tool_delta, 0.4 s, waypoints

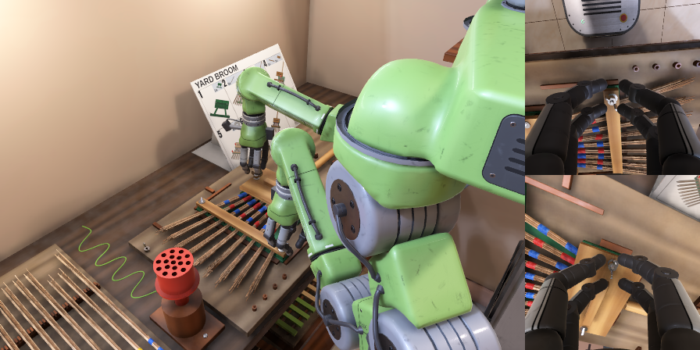R -33 661 917, -1 100 1, 29 -1 96, 14, tips 19 -15 147, 18 14 147, -18 15 147, -18 -15 147. L 46 664 629, -1 100 0, -71 -1 -70, 13, tips 18 15 146, 18 -15 147, -18 -15 147, -18 15 146. Base. Camera 748, -1 60 80, 100 2 0

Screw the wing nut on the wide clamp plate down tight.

R495504496501499403501t500500500i500500500m500500500r500500500 L500500500501500500499t500500500i500500499m500500500r500500500 B500500500
